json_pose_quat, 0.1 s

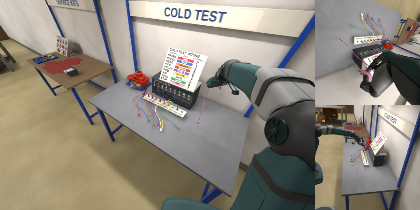R 686 16 466, 70 -53 -48, 25 81 -54, 2, tips 18 34 107, 18 57 108, 7 45 62. Base. Head 15 43. Camera 20 195 864, 71 19 -68, 27 -96 0
{"arm": {"position": [0.686, 0.016, 0.466], "rotation": [0.406, -0.003, 0.859, -0.312], "gripper": 0.002, "thumb": [0.018, 0.034, 0.107], "index": [0.018, 0.057, 0.108], "middle": [0.007, 0.045, 0.062]}, "base": [0.000, 0.000, 0.000], "head": [0.269, 0.750]}

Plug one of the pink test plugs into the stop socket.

{"arm": {"position": [0.670, 0.026, 0.472], "rotation": [0.445, -0.063, 0.831, -0.329], "gripper": 0.000, "thumb": [0.019, 0.042, 0.102], "index": [0.020, 0.048, 0.103]}}
